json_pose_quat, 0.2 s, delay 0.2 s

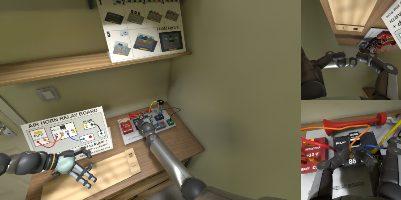R 743 -57 73, 79 10 -60, 13 -99 1, 0, tips 0 -10 145, 23 87 141, 0 7 146, -23 79 145. L 448 217 187, 20 -72 -67, 97 26 1, 21, tips 0 20 129, 23 -103 129, 0 -19 130, -23 -103 129. Base. Camera 136 -13 792, 75 -14 -64, -18 -98 0
{"right": {"position": [0.743, -0.057, 0.073], "rotation": [0.025, -0.893, -0.060, -0.446], "gripper": 0.000, "thumb": [0.000, -0.010, 0.145], "index": [0.023, 0.087, 0.141], "middle": [0.000, 0.007, 0.146], "ring": [-0.023, 0.079, 0.145]}, "left": {"position": [0.448, 0.217, 0.187], "rotation": [0.327, 0.556, 0.724, -0.245], "gripper": 0.021, "thumb": [0.000, 0.020, 0.129], "index": [0.023, -0.103, 0.129], "middle": [0.000, -0.019, 0.130], "ring": [-0.023, -0.103, 0.129]}, "base": [0.000, 0.000, 0.000]}

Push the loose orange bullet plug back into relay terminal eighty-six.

{"right": {"position": [0.743, -0.057, 0.070], "rotation": [0.024, -0.896, -0.061, -0.439], "thumb": [0.000, 0.010, 0.134], "index": [0.023, 0.090, 0.140], "middle": [0.000, -0.026, 0.127], "ring": [-0.023, 0.080, 0.145]}, "left": {"position": [0.449, 0.217, 0.187], "middle": [0.000, -0.019, 0.131]}}
